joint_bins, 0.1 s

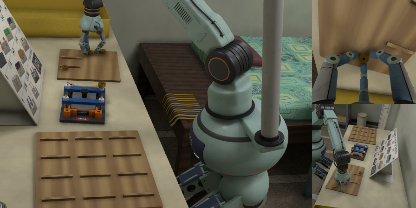R joints 54 41 73 10 60 -42, 344 -488 27, 0 -1 -100, 96 -28 0, 32, tips 0 -25 147, 21 12 147, -21 12 147. Torso joints 152. Base. Camera 607 1414 837, -25 -85 -47, -97 23 11

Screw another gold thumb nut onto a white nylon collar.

128 128 128 128 128 128 58 128 128 128 128 128 128 128 128 128 128 128 128 128
